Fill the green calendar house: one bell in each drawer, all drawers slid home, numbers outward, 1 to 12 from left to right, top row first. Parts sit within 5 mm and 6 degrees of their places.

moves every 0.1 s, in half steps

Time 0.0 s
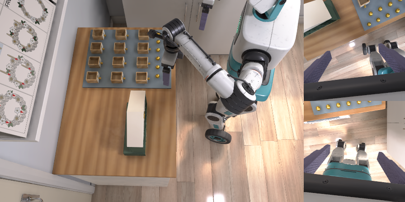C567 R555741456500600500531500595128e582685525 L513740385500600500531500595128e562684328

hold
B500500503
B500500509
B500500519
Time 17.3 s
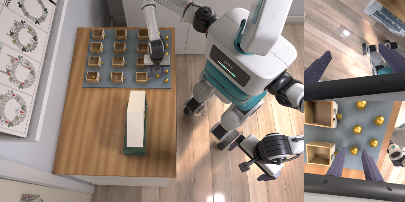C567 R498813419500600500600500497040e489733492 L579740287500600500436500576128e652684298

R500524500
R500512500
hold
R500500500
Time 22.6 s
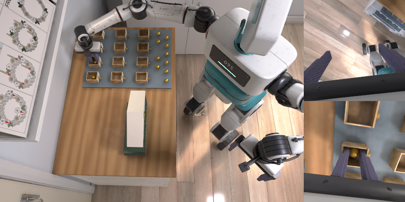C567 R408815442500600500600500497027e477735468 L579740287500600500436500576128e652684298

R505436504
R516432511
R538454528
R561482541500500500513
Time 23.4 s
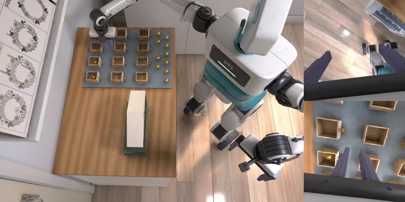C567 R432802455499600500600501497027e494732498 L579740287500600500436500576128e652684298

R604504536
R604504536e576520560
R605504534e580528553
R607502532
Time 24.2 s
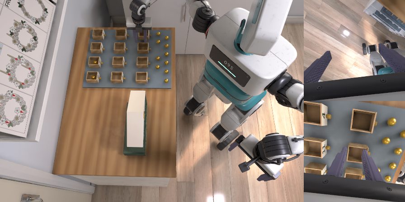C567 R478803470498600500600502497040e533741521 L579741287500600500436500576128e652684298

R603506533e611516514
R597512531e609510506
R571520521e582504499
R540522512e547502497
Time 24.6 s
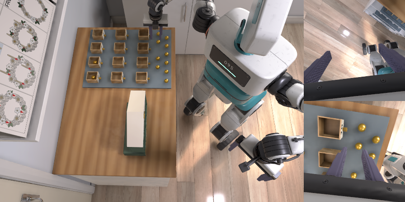C567 R497805476499600500600501497040e556743523 L579741287500600500436500576128e652684298

R517516505
hold
hold
hold
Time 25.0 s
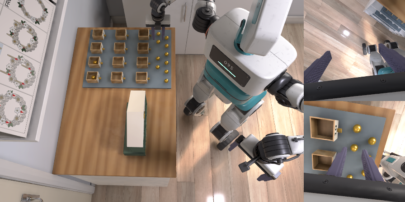C567 R499807477500600500600500497040e559744523 L579740287500600500436500576128e652684298

R499512502
R499526502
R500534500
R500538500
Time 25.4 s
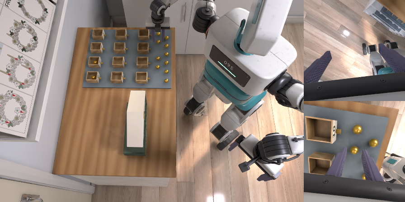C567 R499813477500600500600500497040e559743523 L579740287500600500436500576128e652684298

R500534500
R500524500
R500512500
hold
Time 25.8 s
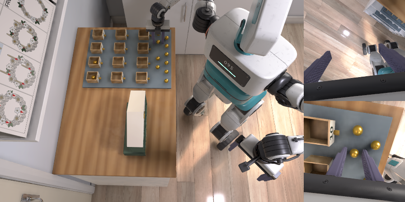C567 R499818477500600500600500497040e559743523 L579740287500600500436500576128e652684298

hold
R500500500500500500460
hold
hold
hold
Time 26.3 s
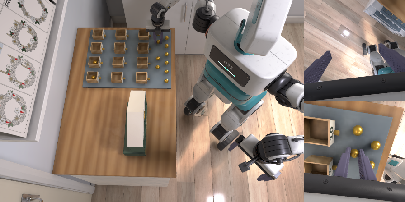C567 R499818477500600500600500497021e559743523 L579740287500600500436500576128e652684298

hold
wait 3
R500480500
R500458500
R496440499
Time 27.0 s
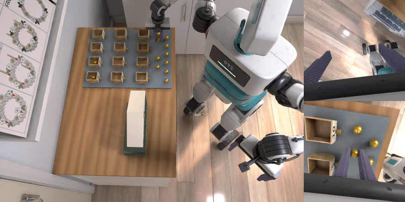C567 R499811477500600500600500497021e559742523 L579740287500600500436500576128e652684298

R486434498
R459454496e448496501
R431478492e422498502
R411492490e404496494
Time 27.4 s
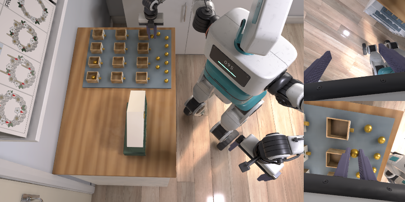C567 R488803476500600500600500497021e549740523 L579741287500600500436500576128e652684298

R401498489e405492490
R397500490e407492483
R397500490
R397500488
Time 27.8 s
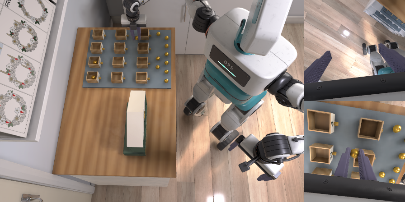C567 R466803473501600500600499497021e527738520 L579740287500600500436500576128e652683298

R399502488
R398502490
R398500490
R397500490
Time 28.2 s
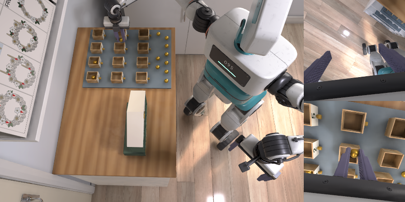C567 R444803471501600500600499497021e509735511 L579740287500600500436500576128e652684298

R397502490
R396502492
R398502492
R400502491
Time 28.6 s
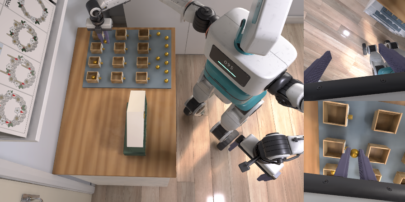C567 R421803468501600499600499497021e493732496 L579740287500600500436500576128e653684298

R407504491
R428508495e455496422
R456512499e470498447
R479508502
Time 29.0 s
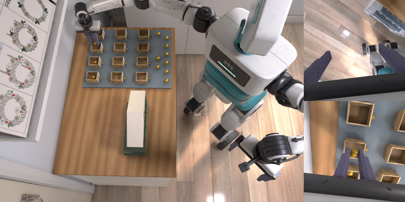C567 R408805467501600500600499497021e482731480 L579741287500600500436500576128e652684298

hold
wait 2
R500500500
R500502500
R502514499
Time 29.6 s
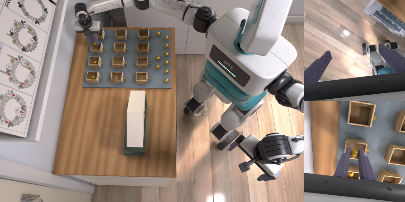C567 R408805467500600500600500497021e482732479 L579740287500600500436500576128e652684298

R505528497
R504538499
R502542501
R500538500
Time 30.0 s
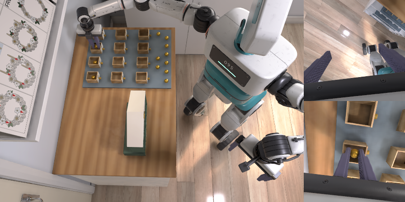C567 R408811467500600500600500497021e482734479 L579740287500600500436500576128e652684298

R500528500500502500510
R500514500500502500506
hold
hold
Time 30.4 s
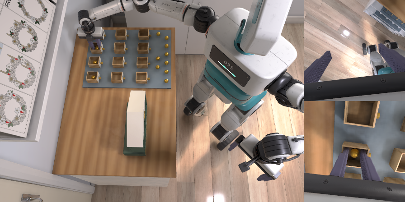C567 R408817467500600500600500496031e481736478 L579740287500600500436500576128e652684298

hold
hold
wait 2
R500480500
R500458500
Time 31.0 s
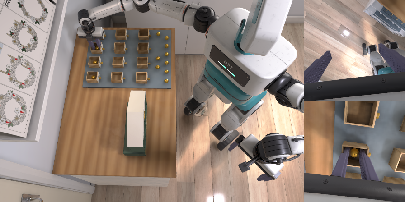C567 R408815467500600500600500496027e482735479 L579740287500600500436500576128e652684298

R504438501
R515432505
R542454513502500499500
R571480521506500500513
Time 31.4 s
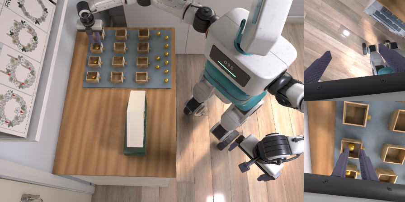C567 R411803467500600500600500496027e485731486 L579740287500600500436500576128e652684298

R590496527506500500500
R601500526507500498500
R603502527507500498500
R603504527507500498500
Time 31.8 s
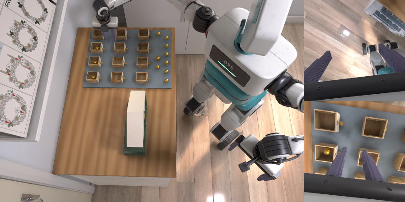C567 R431802473499600506600501496040e501733505 L579740287500600500436500576128e652684298

R604504529506500495500e572522551
R604502529506500495500
R603504527507500498500
R605504527507500496500
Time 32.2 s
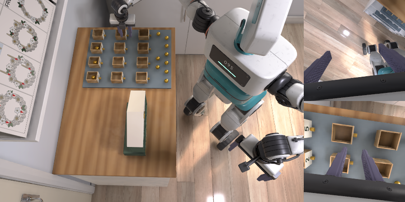C567 R456802480499599512600501497040e518737516 L579740287500600500436500576128e652684298

R604502529507500496500e582512533
R604504529507500496500e584514527
R603504527507500498500e591496525
R604504529507500498500e591478517
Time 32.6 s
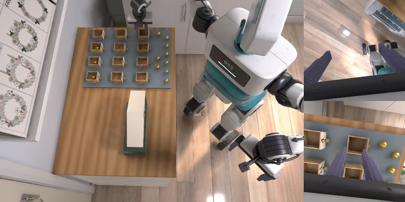C567 R479803486499598517600501497040e537739522 L579741287500600500436500576128e652684298

R602506529507500496500e592466513
R593510526507500496500e583460508
R566518518
R537522509
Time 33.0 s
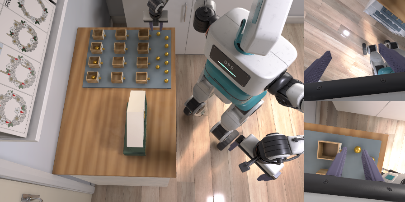C567 R498805491500597522600501497040e555732524 L579740287500600500436500576128e652684298

R515516505
hold
hold
R500500500
R500502500
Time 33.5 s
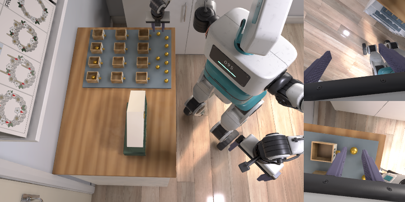C567 R500807492501598522600500497040e557732524 L579740287500600500436500576128e652684298

R500514500
R500524500
R500534500
R498538499
